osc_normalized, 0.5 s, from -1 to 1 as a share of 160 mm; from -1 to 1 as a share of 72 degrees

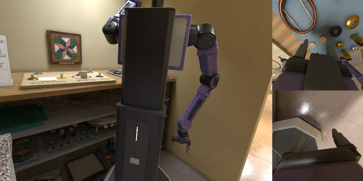R 200 -240 421, 0 0 -100, 0 -100 0, 94. L 505 289 951, 0 0 -100, 21 -98 -1, 64. Base. Camera -738 -131 1082, 93 24 -27, 27 -96 7

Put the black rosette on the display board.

[0.000, 0.000, 0.000, 0.000, 0.000, 0.000, -1.00, 0.226, -0.287, -0.093, 0.002, 0.006, -0.063, -0.36, 0.000, 0.000, 0.000]
